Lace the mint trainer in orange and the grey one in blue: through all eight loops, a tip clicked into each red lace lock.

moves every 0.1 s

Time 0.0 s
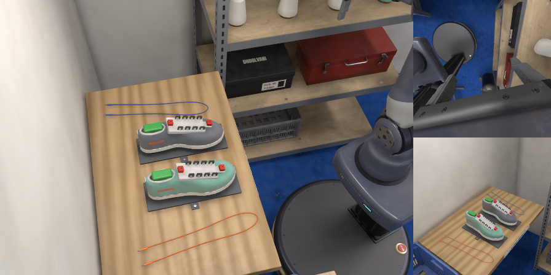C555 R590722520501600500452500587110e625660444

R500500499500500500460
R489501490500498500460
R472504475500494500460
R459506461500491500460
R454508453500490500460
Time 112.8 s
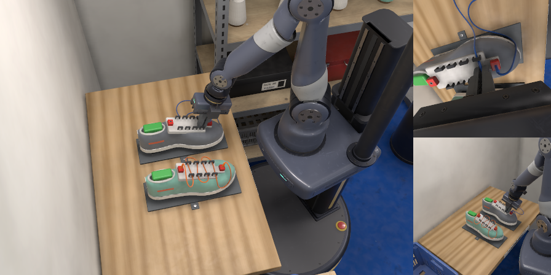C555 R496787459472596494593529522004e557660456

R500500499499500500508
hold
hold
R498499500
R496499507
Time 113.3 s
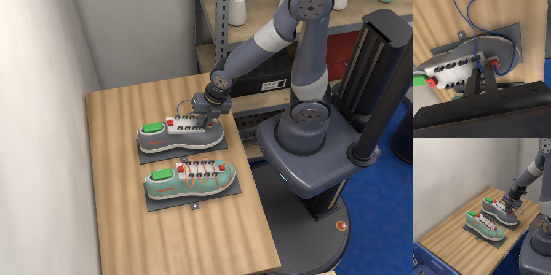C555 R496787459472596493593529522012e557660456

R496500514
R497500511
R499500504500500500488
R500500501
hold
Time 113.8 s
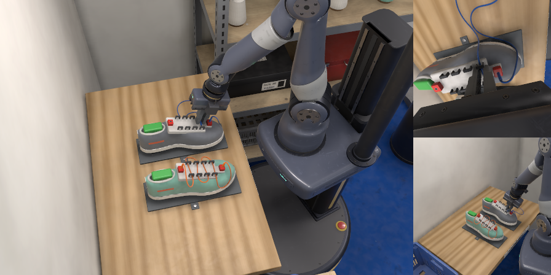C555 R495787462472596493593529522005e556660457

hold
R500500499
R502500492
R504500486
R503500488
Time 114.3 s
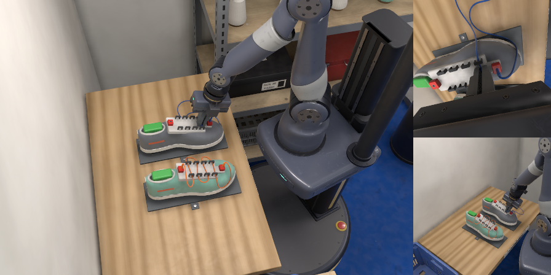C555 R495787459472596493593529522004e557660456

hold
hold
hold
R500500499500500500510
R500500499500500500509
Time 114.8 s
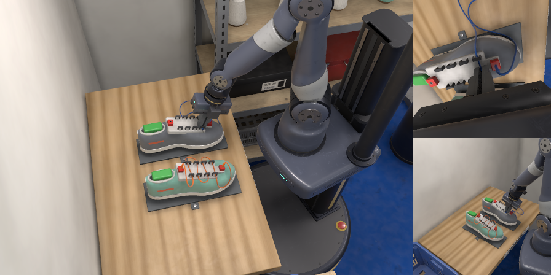C555 R496787459472596494593529522007e557660456

R499499499
hold
hold
R501492501
R503483503
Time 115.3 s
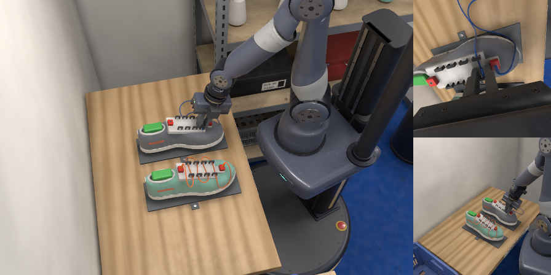C555 R496786459472596494593529522013e558659456

R506482498
R506488489
R505497482
R503504479
R499512486
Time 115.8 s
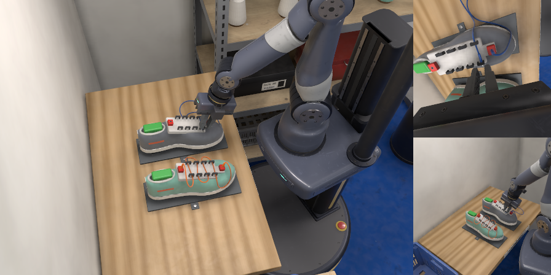C555 R499782453471596494593529522013e566658454

R495517497
R495514503
R498506502500500500487
hold
hold
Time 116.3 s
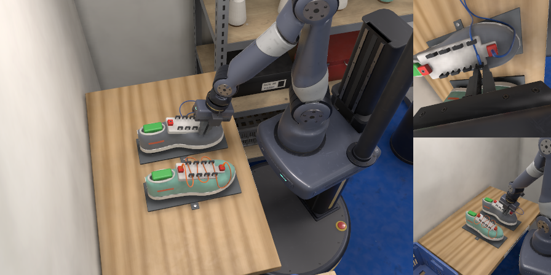C555 R497787452472596494593529522003e558659454

hold
hold
R501500497
R502499491
R503498486
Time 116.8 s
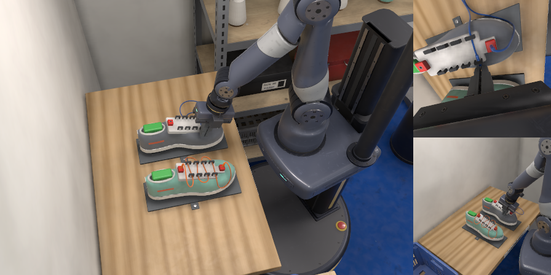C555 R498787449472596494593529522002e559659454

R504498484
R507493480500498500500
R510486476501495500500
R512471479503489501500
R510455486505482501500
